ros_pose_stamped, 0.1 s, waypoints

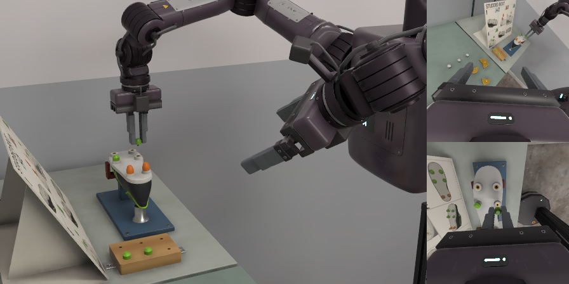R 507 -419 183, 0 0 -100, -99 -12 0, 15. L 457 204 377, 36 -75 -55, -72 -60 36, 110. Base. Camera 808 945 656, -32 -89 -33, -94 34 -1
right_pose: {position: {x: 0.5071, y: -0.4186, z: 0.1828}, orientation: {x: 0.747, y: -0.665, z: 0.003, w: 0.001}}
right_gripper: {position: 0.0155}
left_pose: {position: {x: 0.4567, y: 0.2044, z: 0.3765}, orientation: {x: 0.829, y: -0.295, z: 0.337, w: 0.335}}
left_gripper: {position: 0.1100}
base: {forward: 0.0000, left: 0.0000, turn_left: 0.000}

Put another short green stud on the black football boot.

right_pose: {position: {x: 0.5071, y: -0.4191, z: 0.1711}, orientation: {x: 0.742, y: -0.671, z: 0.003, w: 0.000}}
right_gripper: {position: 0.0000}
left_pose: {position: {x: 0.4564, y: 0.2042, z: 0.3766}, orientation: {x: 0.829, y: -0.295, z: 0.337, w: 0.335}}
